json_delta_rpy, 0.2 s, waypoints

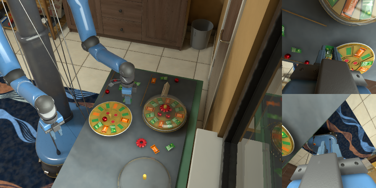R 460 -180 122, 0 0 -100, 5 -100 0, 23. L 466 237 80, 0 0 -100, 70 -71 0, 26. Base. Camera 1272 -319 1211, -52 42 -74, 62 78 0

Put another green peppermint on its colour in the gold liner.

{"right": {"position": {"x": 0.8, "y": -0.3, "z": -0.6}, "rotation": {"roll": 0.0, "pitch": 0.1, "yaw": 0.0}}, "left": {"position": {"x": 37.2, "y": -36.7, "z": 10.4}, "rotation": {"roll": -0.2, "pitch": 0.2, "yaw": 14.5}, "grip": 0.25}, "base": {"forward": 0.0, "left": -0.1, "turn_left": 0.0}}
